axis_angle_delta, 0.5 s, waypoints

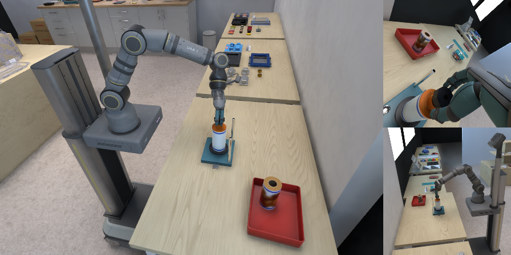R 506 -10 189, -1 0 -100, 9 -100 0, 47, tips 13 9 105, 19 68 105, 3 68 105. Base. Camera 591 -702 708, -22 75 -63, 97 23 -6

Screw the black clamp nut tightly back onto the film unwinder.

position: -0.2 0.2 0.0; rotation: 0.00 0.00 1.00 61.3; gripper: 4.6; thumb: 0.0 0.1 0.0; index: 0.0 0.0 0.0; middle: 0.0 0.0 0.0
base: 0.0 0.0 0.0
